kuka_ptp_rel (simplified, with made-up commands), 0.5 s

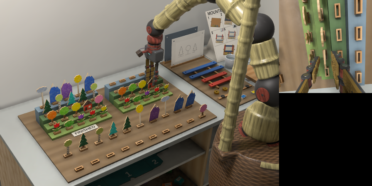R joints -24 30 27 80 0 43 98, 617 259 97, 0 0 -100, 96 27 0, 30. Torso joints 257. Base. Camera -1031 849 1155, 80 -26 -55, -28 -96 4

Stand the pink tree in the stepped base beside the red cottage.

PTP_REL {A1 0.98, A2 -5.58, A3 -2.07, A4 2.08, A5 0.28, A6 5.83, A7 -2.00}
GRIP(30.1)
